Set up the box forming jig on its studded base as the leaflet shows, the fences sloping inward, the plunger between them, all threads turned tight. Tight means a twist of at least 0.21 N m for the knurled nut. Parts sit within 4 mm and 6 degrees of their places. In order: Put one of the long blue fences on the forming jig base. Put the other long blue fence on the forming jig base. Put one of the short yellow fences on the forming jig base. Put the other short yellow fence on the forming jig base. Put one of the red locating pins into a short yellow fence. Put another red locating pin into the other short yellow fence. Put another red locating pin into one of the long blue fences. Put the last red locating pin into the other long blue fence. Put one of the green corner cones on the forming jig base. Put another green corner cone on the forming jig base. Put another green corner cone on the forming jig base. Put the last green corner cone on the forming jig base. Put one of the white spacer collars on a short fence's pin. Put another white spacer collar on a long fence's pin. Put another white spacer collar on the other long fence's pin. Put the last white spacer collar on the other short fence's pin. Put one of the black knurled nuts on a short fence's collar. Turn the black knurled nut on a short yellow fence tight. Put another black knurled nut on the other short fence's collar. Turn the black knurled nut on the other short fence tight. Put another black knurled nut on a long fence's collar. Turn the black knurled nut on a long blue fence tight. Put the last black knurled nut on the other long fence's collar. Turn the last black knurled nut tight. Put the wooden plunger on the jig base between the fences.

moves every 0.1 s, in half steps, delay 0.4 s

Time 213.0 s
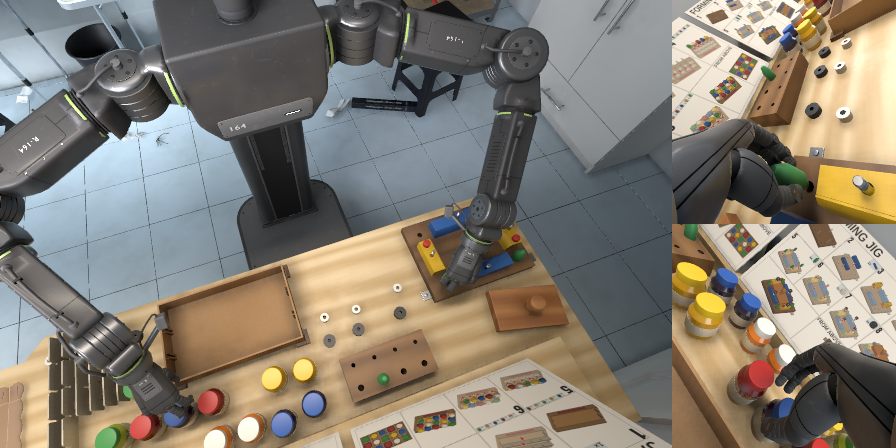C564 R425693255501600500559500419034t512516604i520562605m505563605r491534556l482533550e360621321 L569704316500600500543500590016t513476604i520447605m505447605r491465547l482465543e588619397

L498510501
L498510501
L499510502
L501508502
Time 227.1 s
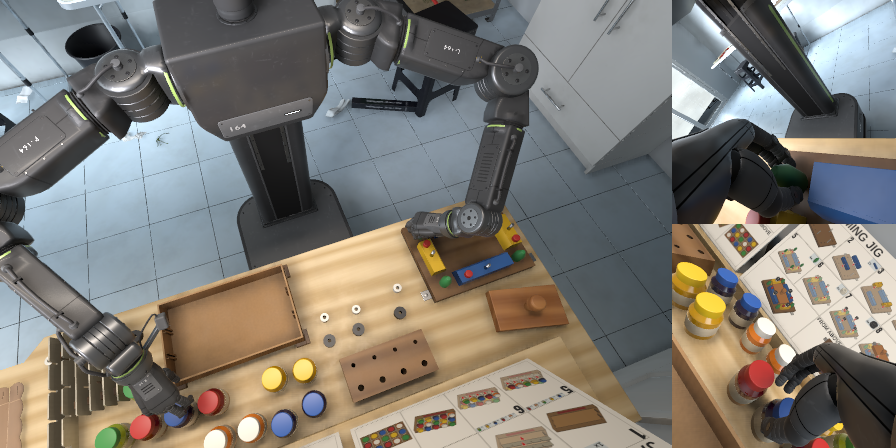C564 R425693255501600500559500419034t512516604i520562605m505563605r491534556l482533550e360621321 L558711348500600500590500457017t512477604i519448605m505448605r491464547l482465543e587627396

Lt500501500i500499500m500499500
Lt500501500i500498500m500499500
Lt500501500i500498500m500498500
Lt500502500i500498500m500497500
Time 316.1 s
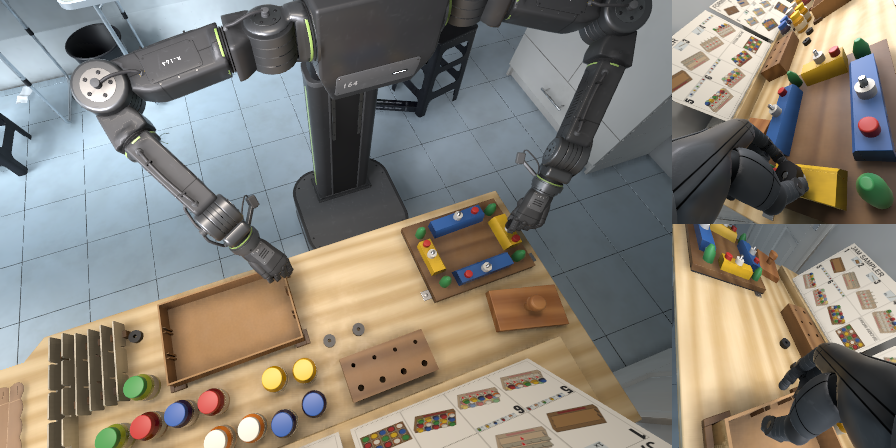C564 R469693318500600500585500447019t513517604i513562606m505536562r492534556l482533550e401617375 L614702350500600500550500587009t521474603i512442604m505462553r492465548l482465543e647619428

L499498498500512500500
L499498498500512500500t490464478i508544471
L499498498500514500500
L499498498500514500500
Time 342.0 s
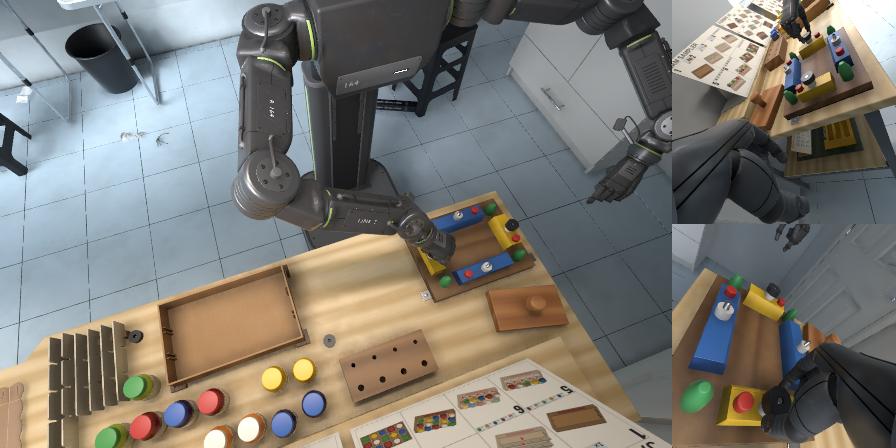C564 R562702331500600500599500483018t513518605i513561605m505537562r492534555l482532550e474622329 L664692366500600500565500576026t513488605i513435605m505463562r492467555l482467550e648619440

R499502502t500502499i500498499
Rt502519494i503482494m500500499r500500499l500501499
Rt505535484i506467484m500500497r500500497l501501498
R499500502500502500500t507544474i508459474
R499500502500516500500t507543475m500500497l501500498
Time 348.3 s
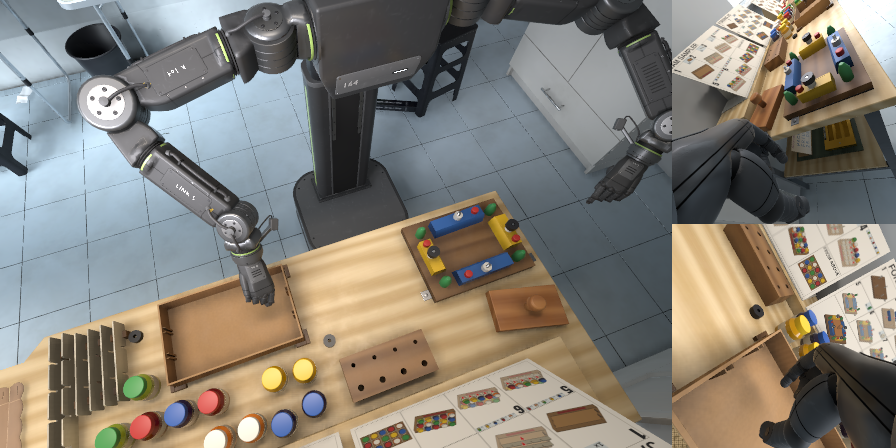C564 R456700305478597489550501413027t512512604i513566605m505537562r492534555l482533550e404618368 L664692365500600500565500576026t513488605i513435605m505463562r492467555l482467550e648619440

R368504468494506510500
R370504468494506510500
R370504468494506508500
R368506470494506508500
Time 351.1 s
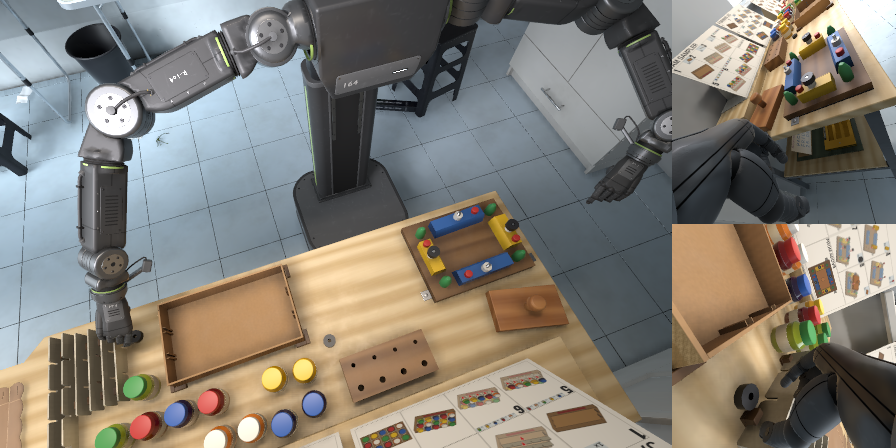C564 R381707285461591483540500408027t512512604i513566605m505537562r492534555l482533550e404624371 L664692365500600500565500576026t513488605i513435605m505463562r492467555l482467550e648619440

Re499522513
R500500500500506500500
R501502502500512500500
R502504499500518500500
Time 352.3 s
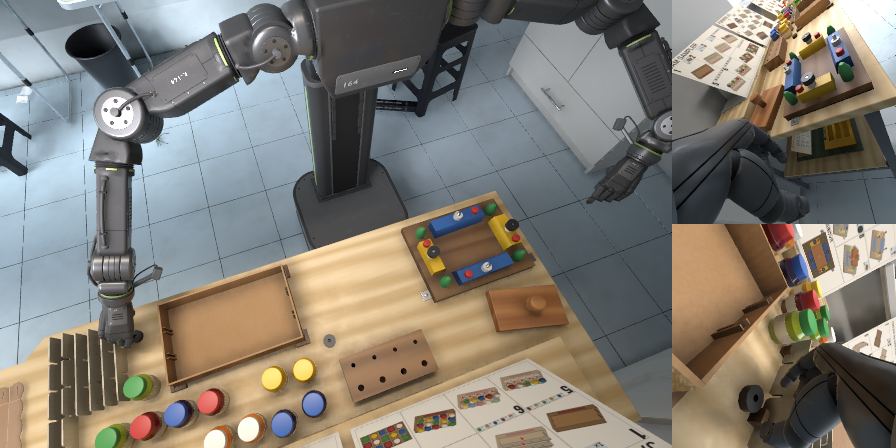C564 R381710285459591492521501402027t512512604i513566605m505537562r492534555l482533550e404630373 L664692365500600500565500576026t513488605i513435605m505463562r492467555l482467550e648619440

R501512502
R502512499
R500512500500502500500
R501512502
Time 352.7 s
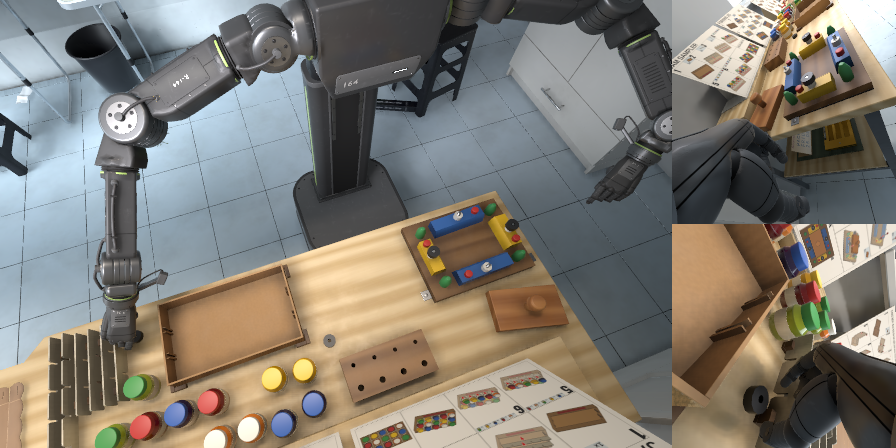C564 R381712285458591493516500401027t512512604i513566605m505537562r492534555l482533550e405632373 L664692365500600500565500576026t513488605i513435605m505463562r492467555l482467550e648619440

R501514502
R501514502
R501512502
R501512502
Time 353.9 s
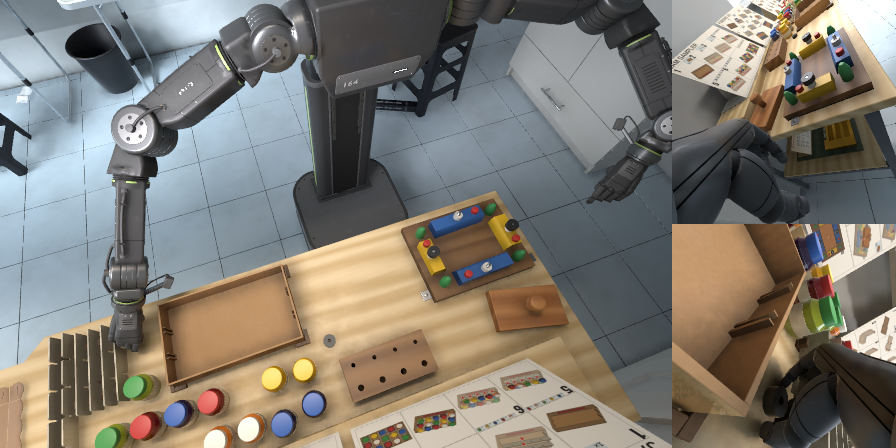C564 R382718285458591494515500401026t512512604i513565605m505537562r492534555l482533550e408638372 L664692365500600500565500576026t513488605i513435605m505463562r492467555l482467550e648619440

Ri500495500
Rt500503500i500495500
Rt500503501i500495500
Ri500495500
Rt500504500i500495500
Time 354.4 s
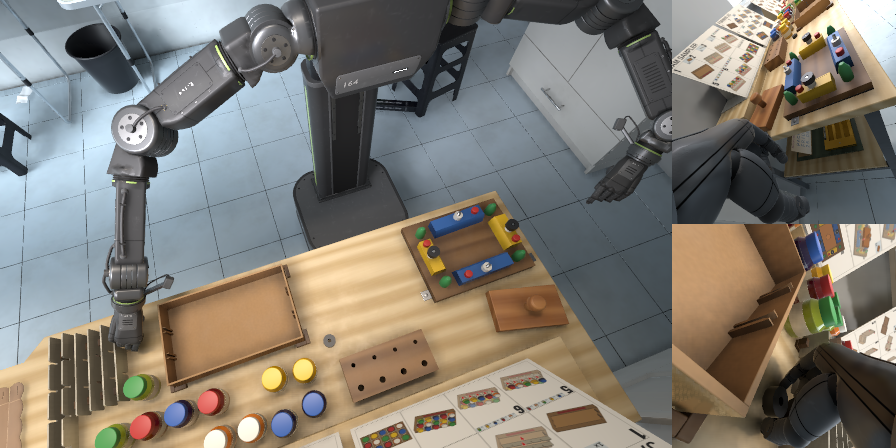C564 R382718284458591494515500401021t513516604i513562605m505537562r492534555l482533550e408638371 L664692365500600500565500576026t513488605i513435605m505463562r492467555l482467550e648619440

Rt500502500i500498500
Rt501508498i502492498m500500499r500500499
Rt501515496i502485495m500500497r500500497l500500498
Rt502518495i503482494
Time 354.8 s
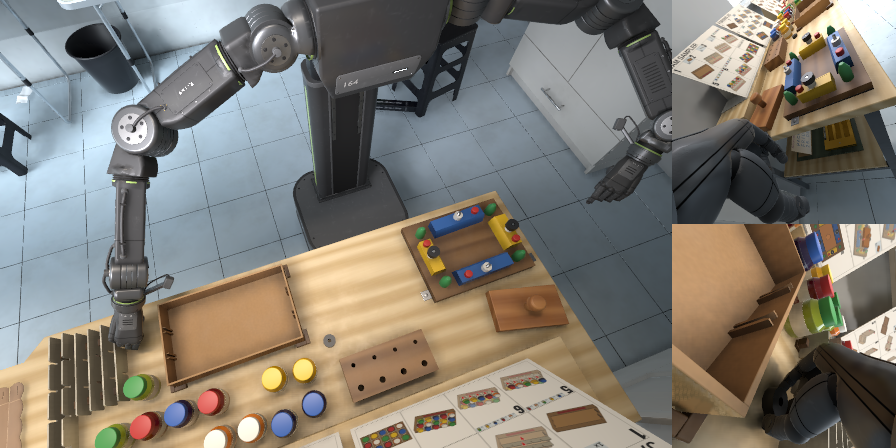C564 R382718285458591494515500401016t513519605i512558605m505537562r492534555l482533550e408638371 L664692365500600500565500576026t513488605i513435605m505463562r492467555l482467550e648619440

Ri502484495m500500497l500500498
R499498502t501514497i502487497m500500497r500500498l500500498
R499492502t501510498i501490498r500500498
R501476502500498500500t501508498i501492498m500500497r500500498l500500498
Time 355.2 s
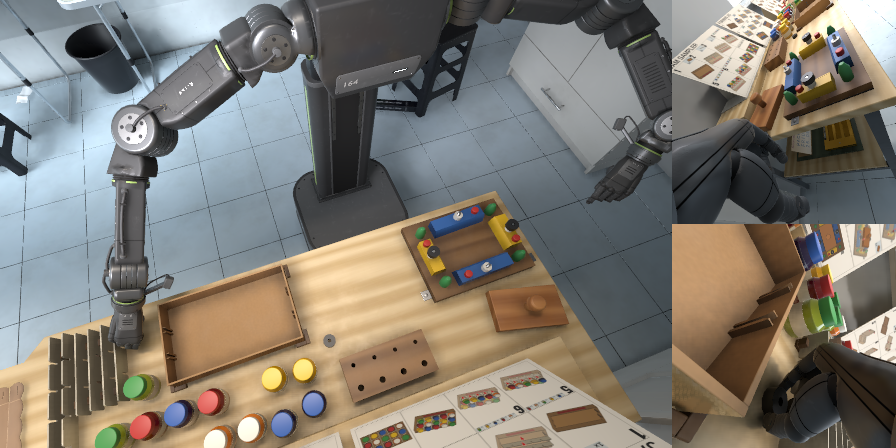C564 R382718285458591494515500401014t513520604i513556605m505537561r492534554l482533549e408638371 L664692365500600500565500576026t513488605i513435605m505463562r492467555l482467550e648619440

R505456503500492500500r500500498
R520434507498484501500t501509498m500500498r500500498l500501498
R542422512498476501500m500501498r500501498
R577426519500468500500t501511497i501490497
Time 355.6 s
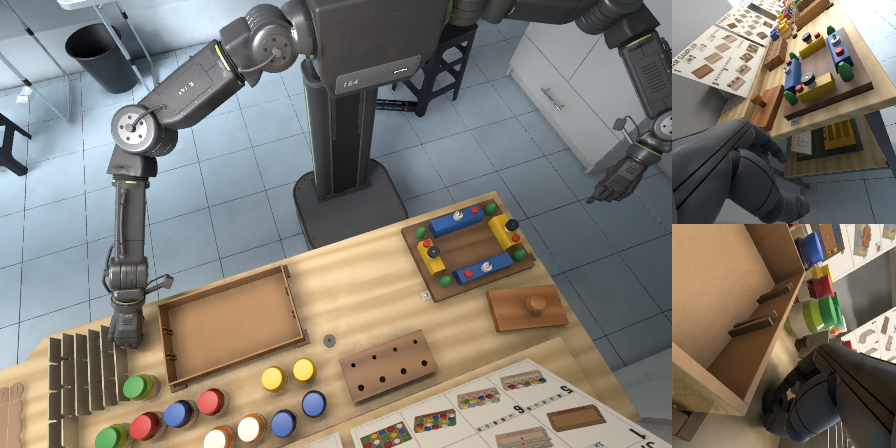C564 R382718285458591494515500401013t512521604i513556606m505537557r492534551l482533546e407638372 L664692365500600500565500576026t513488605i513435605m505463562r492467555l482467550e648619440

R606440524501464498500t501513497i502488497m500501498l500501499
R625462529501464498500t501515496i502486496r499501499
R634480531501466498500t502516496i503484495
R637490533501466498500t502518495i503482494
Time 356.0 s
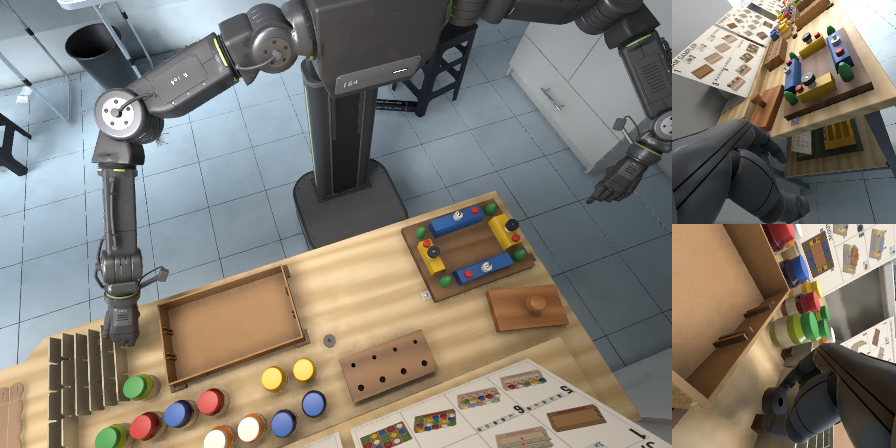C564 R384708285458590490523499403014t513520604i513556605m505537554r492534549l482534544e403628374 L664692365500600500565500576026t513488605i513435605m505463562r492467555l482467550e648619440

R636492531499468498500r500501499
R634492531499468498500
R634494529499468498500
R634494529501468498500
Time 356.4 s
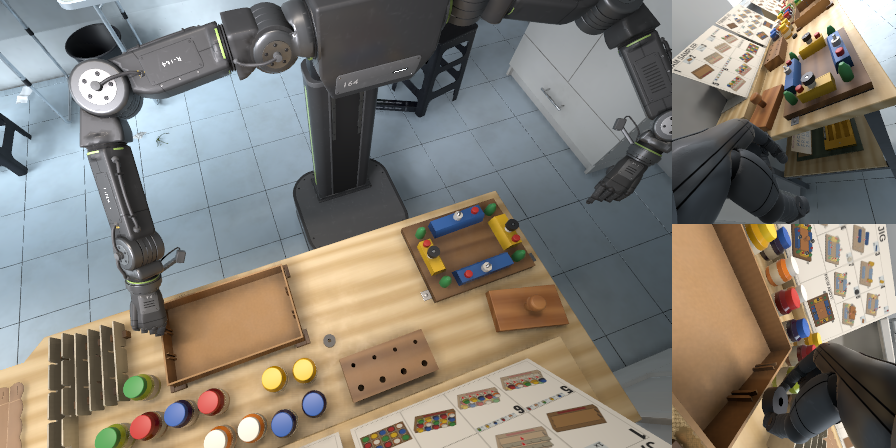C564 R405700289461590481543500410014t513520604i513556605m505538553r491535548l482535543e401614375 L664692365500600500565500576026t513488605i513435605m505463562r492467555l482467550e648619440

R634494529502468499500
R633494527500468500500
R633494527500468500500i502484494
R633492527499468498500t502516496i502485495
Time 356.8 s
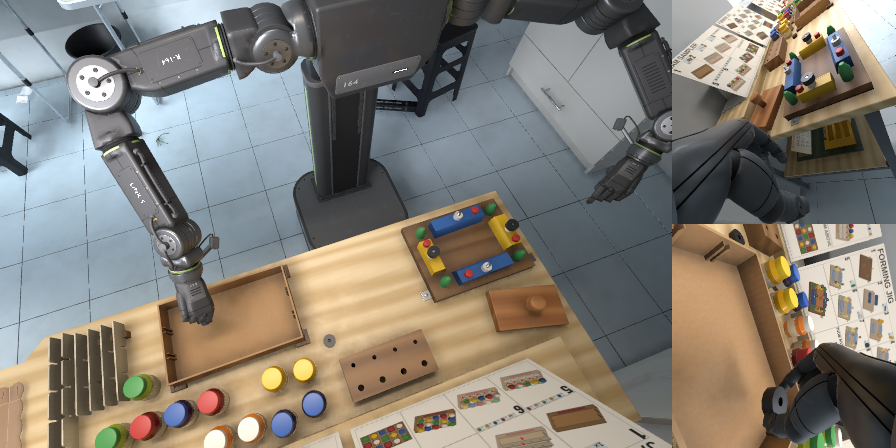C564 R429699293466590474560500420014t513521604i513556605m505538553r492536547l482535543e401614375 L664692365500600500565500576026t513488605i513435605m505463562r492467555l482467550e648619440

R633492527499470498500t502510498i501491498l500500499
R633494527499470498500t502509498i501493498
R633494525499470498500t501509498
R631494528500468500500m500500501r500500501l501500501
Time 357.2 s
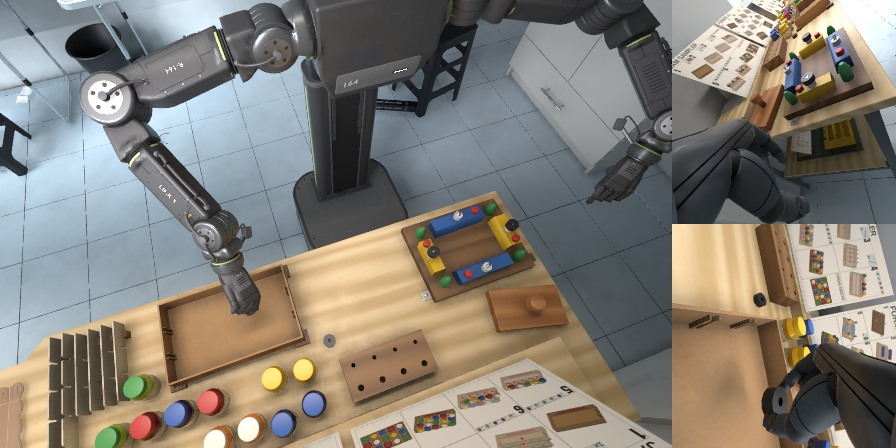C564 R453698298471590468574500433014t513520604i513555605m505538553r492536547l482535543e402623374 L664692365500600500565500576026t513488605i513435605m505463562r492467555l482467550e648619440

R631494528500468500500
R631492528500468500500
R631492526499470498500
R631492526499470498500t501510498i501490498
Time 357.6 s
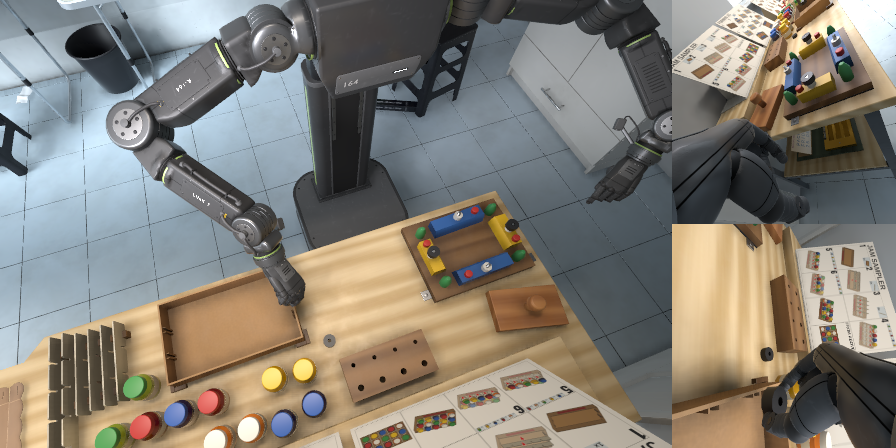C564 R477697302478590464585500448014t513520604i513556605m505538553r492536547l481535542e408637370 L664692365500600500565500576026t513488605i513435605m505463562r492467555l482467550e648619440

R631494526499470498500t501511497i501488497r500500499
R631494526500468500500t501513497i502486496m500500499e591540452
R629492526500468500500t501515496i502485495l500500499
R629492526499468498500t501517496i503483495
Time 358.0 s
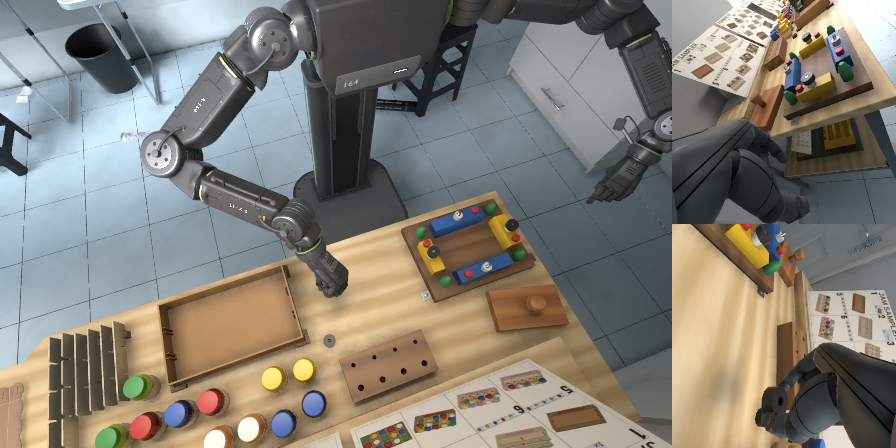C564 R501696306485590460594500465014t513520604i513556605m505538553r492536548l482535543e419650364 L664692365500600500565500576026t513488605i513435605m505463562r492467555l482467550e648619440

R629492526499470498500t501518495
R629492526499470498500
R629492526500470500500i502482494
R631494526502468499500t502518495
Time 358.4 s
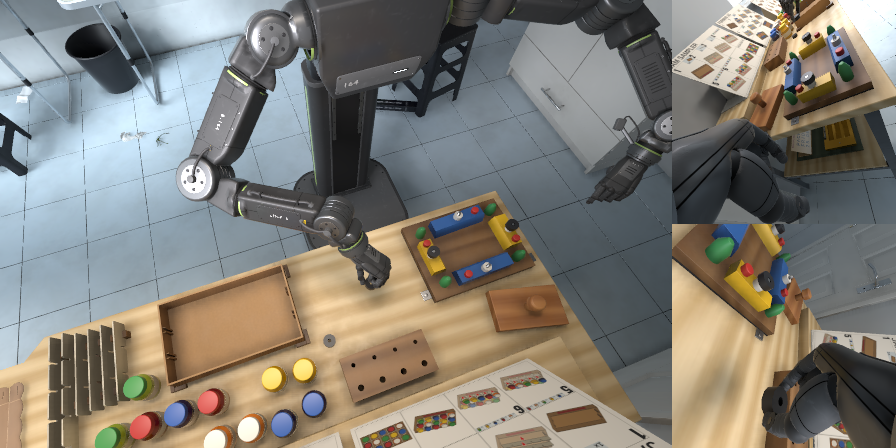C564 R525695311493590458599501484014t513520604i513556605m505538553r492536547l482535543e435659356 L664692365500600500565500576026t513488605i513435605m505463562r492467555l482467550e648619440

R631494526499468498500
R629494526499468498500
R627494527499468498500
R626496525499464498500
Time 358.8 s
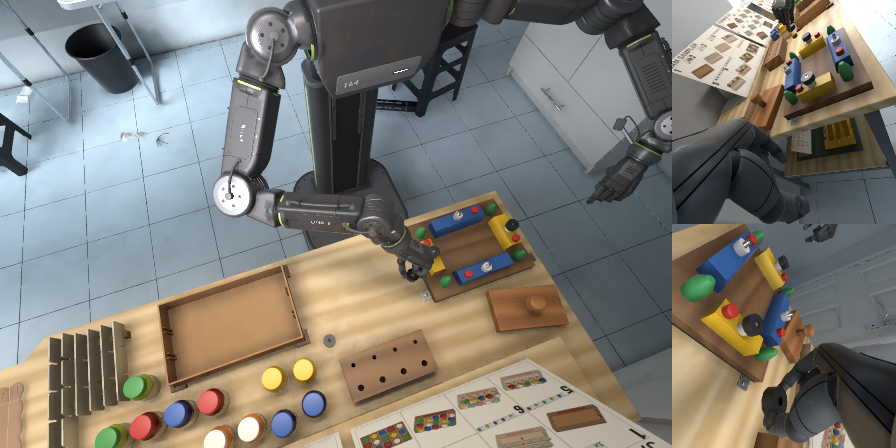C564 R549694315501590457600501503014t513521604i514556605m505538553r492536547l482535543e454662349 L664692365500600500565500576026t513488605i513435605m505463562r492467555l482467550e648619440

R618502523501464498500
R594512519501474498500
R566518514499484498500
R535514507
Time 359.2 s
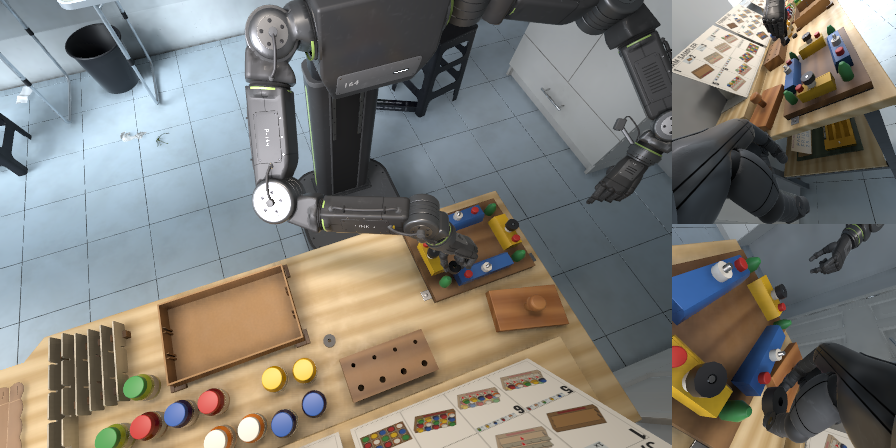C564 R573694319509591458597501523014t513521604i513556605m505538553r492536547l482535542e475661345 L664692365500600500565500576026t513488605i513435605m505463562r492467555l482467550e648619440

R511506503499498498500
R500500500t502517495i502483494
Rt502512497i501489497
Rt501508498i501492498
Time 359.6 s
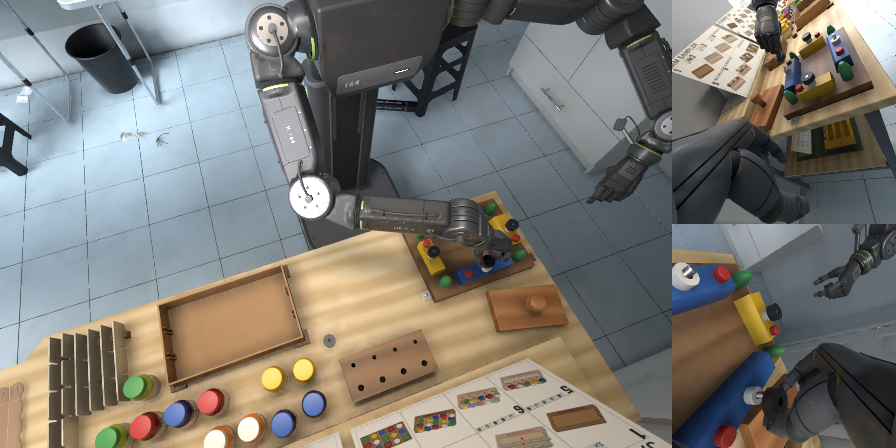C564 R592695323516591461592501540014t513521604i513556605m505538552r492536547l482535542e492657346 L665693365500600500565500576026t513488605i513435605m505463562r492467555l482467550e648619440

R498500501
R498502499m500500501l500500501
R498506499501500498500
R498508499
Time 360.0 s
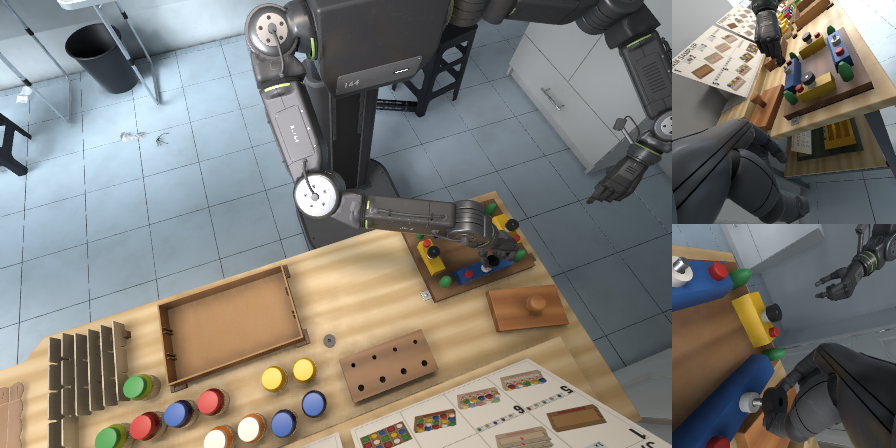C564 R594696323517590461591500541014t513521604i512556605m505538552r492536547l482535542e494657347 L664692365500600500565500576026t513488605i513435605m505463562r492467555l482467550e648619440

R498510501
R498508501
R499508502
R499506502
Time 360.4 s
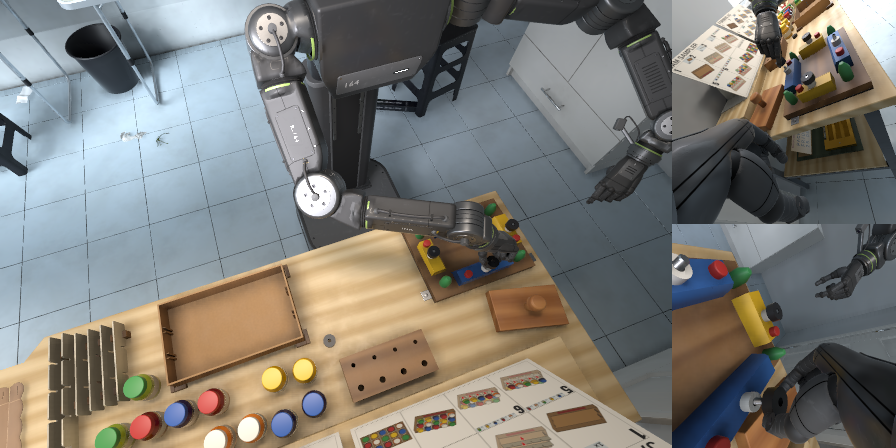C564 R594697323517591461591500540014t513520604i512556605m505538553r492536547l482535543e494657347 L664692365500600500565500576026t513488605i513435605m505463562r492467555l482467550e648619440

R499506502
R496506501
R496506501
R496506501
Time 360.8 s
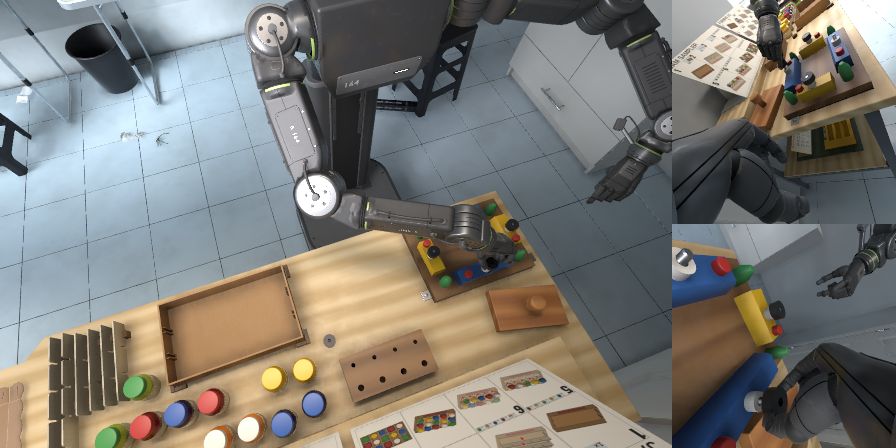C564 R594699323518591462591499540014t513520604i512556605m505538553r492536547l482535543e494658347 L664692365500600500565500576026t513488605i513435605m505463562r492467555l482467550e648619440

R498504501
R498502501
hold
hold
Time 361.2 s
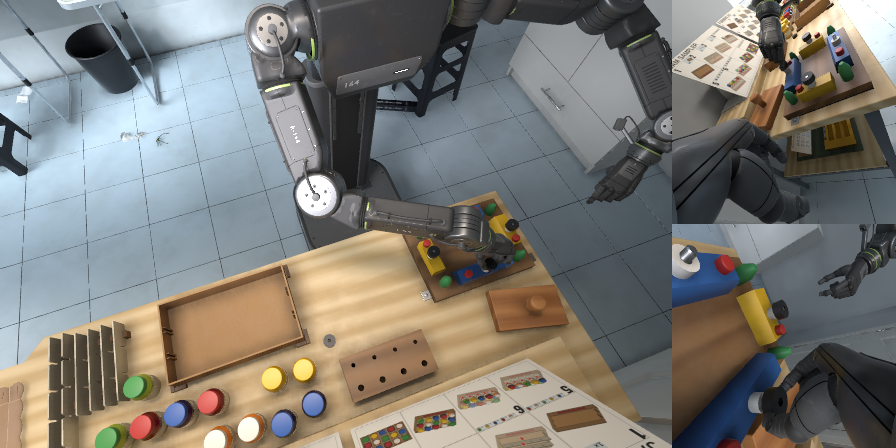C564 R594700323518591462591499540014t513520604i512556605m505538553r492536547l482535543e494658348 L664692365500600500565500576026t513488605i513435605m505463562r492467555l482467550e648619440

Rt500506499i501495499
Rt500501500i500499500
Rt500499500i500501500
Rt500499500i500501500
Rt500498500i500502500
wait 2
Ri500502500m500499502r500500501l500499502
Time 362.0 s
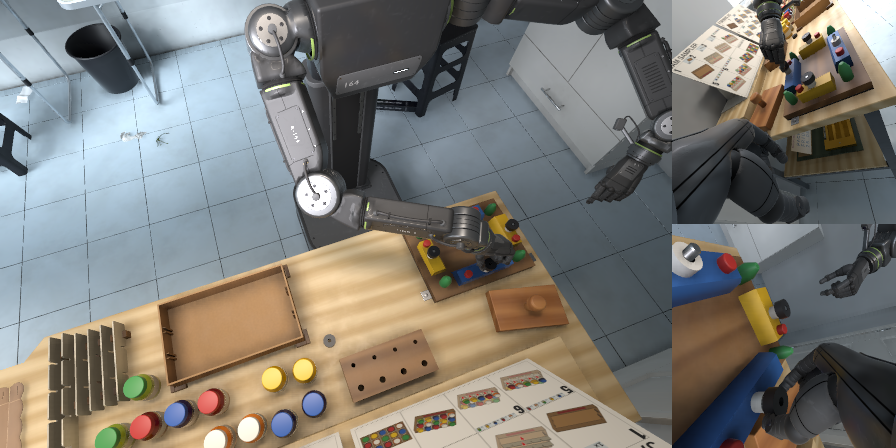C564 R594701323518591462591499540016t513519604i512558605m505538553r492536547l482535543e495658348 L664692366500600500565500576026t513488605i513435605m505463562r492467555l482467550e648619440

R498498501502500501500t500501500m500499505r500499503
R498498501507500504500m500499506r500497504l501498504
R498498499517500508500m500500505r500498505l500499503
R499500496528500513500m500500502r500500503l500500503
R499500498538500517500m500500502r500501503l500500501e548458494
R501498498542500518500r500500502l500500501e558444491
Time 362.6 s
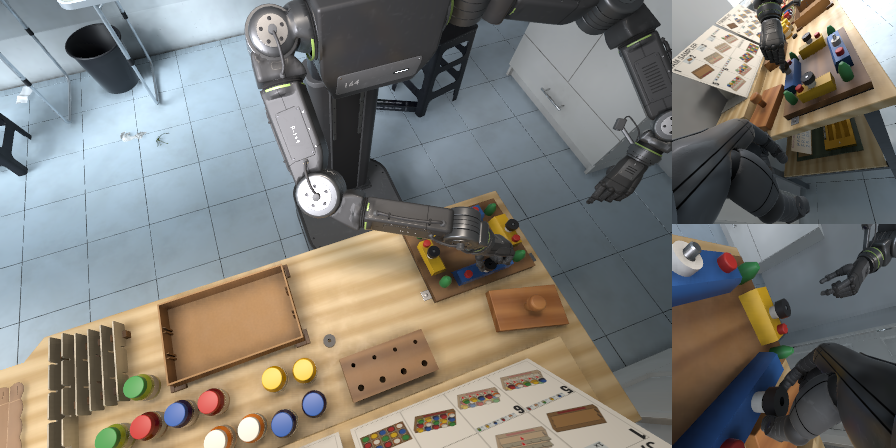C564 R594701323518591462591499540019t513517604i512560605m505537556r492536548l481534545e495658348 L664692365500600500565500576026t513488605i513435605m505463562r492467555l482467550e648619440

R499496496540500519500m500500502e563440494
R499496496533500514500r500500501l501500501
R497496503523500510500r500500501l501499501e542462503
R488496524l501500501e497482488
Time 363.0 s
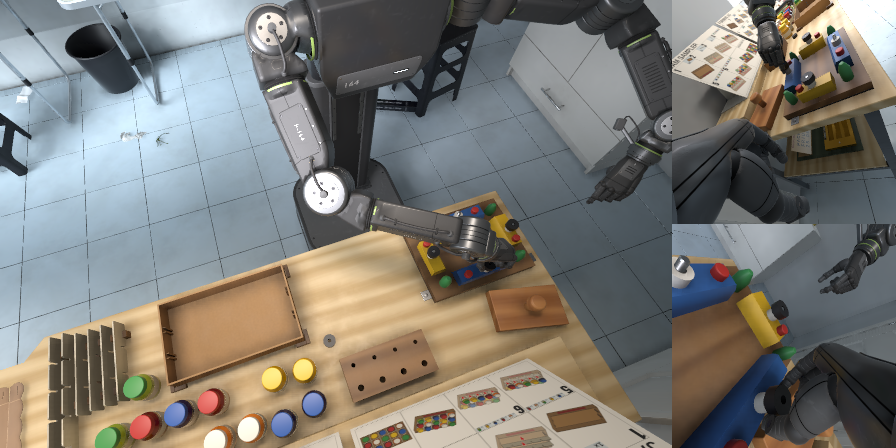C564 R594702322511597476591500540018t513518604i512561606m505537560r492534553l482534548e500655347 L664692365500600500565500576026t513488605i513435605m505463562r492467555l482467550e648619440

R472498534505500503500l500500501e457498476
R447498518e432510470
R443500496e442508476
R482500486e497498497
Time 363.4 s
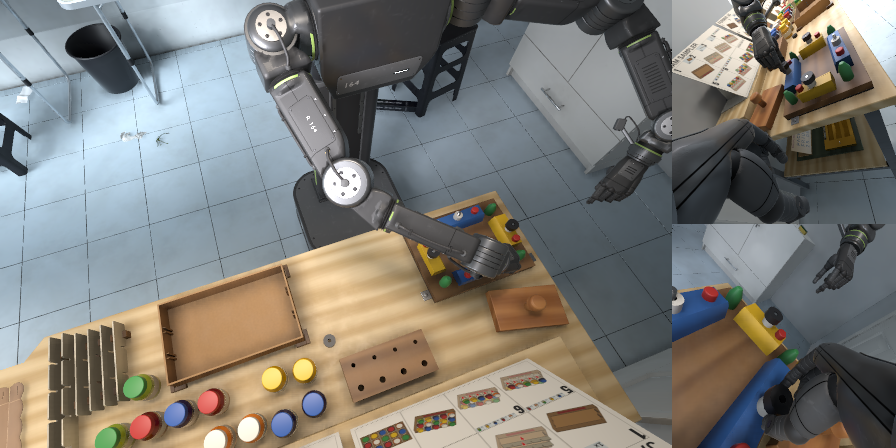C564 R594702323501600497591500541018t513518604i512561606m506536562r492534555l482533549e509646347 L664693365500600500565500576026t513488605i513435605m505463562r492467555l482467550e648619440

R524500481e552480516
R542498472e584466528
R529498453e582460530
R500498436i498502500e557466522
